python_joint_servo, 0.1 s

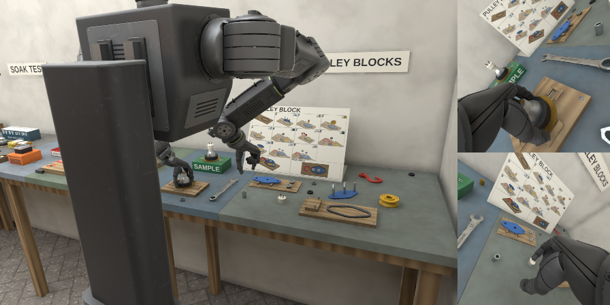R joints 85 1 -127 104 45 -81 139, 425 22 139, 0 0 -100, 95 -31 0, 25, tips 12 14 104, 13 65 105, 5 37 62, -8 34 55, -18 32 50. L joints 65 62 -125 101 -8 -31 107, 419 315 33, -1 -1 -100, -99 12 1, 64, tips 13 -7 105, 18 -83 105, 3 -84 105, -11 -76 103, -22 -71 93. Torso joints 922. Base. Camera -450 -509 543, 78 54 -32, 55 -83 -5
right.servo_j([1.488, 0.019, -2.222, 1.808, 0.786, -1.417, 2.422])
right.gripper.move(0.025)
right.move_thumb(0.012, 0.014, 0.104)
right.move_index(0.013, 0.065, 0.105)
right.move_middle(0.005, 0.037, 0.062)
right.move_ring(-0.008, 0.034, 0.055)
right.move_little(-0.018, 0.032, 0.050)
left.servo_j([1.139, 1.088, -2.183, 1.754, -0.139, -0.533, 1.869])
left.gripper.move(0.064)
left.move_thumb(0.013, -0.007, 0.105)
left.move_index(0.018, -0.083, 0.105)
left.move_middle(0.003, -0.084, 0.105)
left.move_ring(-0.011, -0.076, 0.103)
left.move_little(-0.022, -0.071, 0.093)
torso.move(0.922)
base.move(0.000, 0.000, 0.000)

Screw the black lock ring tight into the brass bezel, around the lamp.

right.servo_j([1.488, 0.020, -2.222, 1.809, 0.785, -1.417, 2.423])
right.move_thumb(0.012, 0.014, 0.105)
right.move_ring(-0.008, 0.033, 0.055)
right.move_little(-0.018, 0.032, 0.049)
left.servo_j([1.148, 1.106, -2.186, 1.704, -0.243, -0.344, 1.801])
left.gripper.move(0.049)
left.move_thumb(0.013, -0.019, 0.105)
left.move_index(0.018, -0.073, 0.107)
left.move_middle(0.003, -0.078, 0.105)
left.move_ring(-0.010, -0.077, 0.102)
left.move_little(-0.023, -0.079, 0.091)
